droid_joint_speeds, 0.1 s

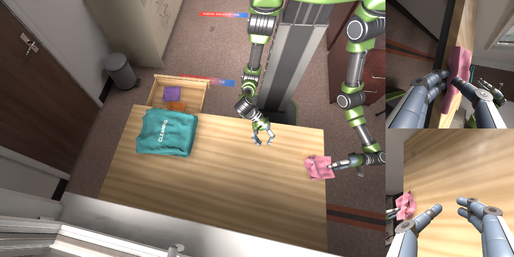R joints 5 -1 124 59 -85 101, 538 -119 901, 50 29 -82, -8 -92 -38, 27, tips 0 -23 146, 12 21 146, -12 22 147. L joints 31 20 54 105 -106 78, 574 249 789, 31 -87 -37, 12 -35 93, 0, tips 0 8 146, 12 -6 148, -12 -5 147. Torso joints 534. Base. Camera 1034 -273 2022, -41 -19 -89, -20 97 -11

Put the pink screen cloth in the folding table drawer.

[0.00, 0.00, 0.00, 0.00, 0.00, 0.00, 0.78, 0.000, 0.000, 0.000, 0.000, 0.000, 0.000, 0.000, 0.000, 0.000, -0.07, -0.18, 0.75, -0.28, 0.18, 0.31, 1.00, 0.000, 0.000, 0.000, 0.000, 0.000, 0.000, 0.000, 0.000, 0.000, 0.000, 0.000, 0.000, 0.00]
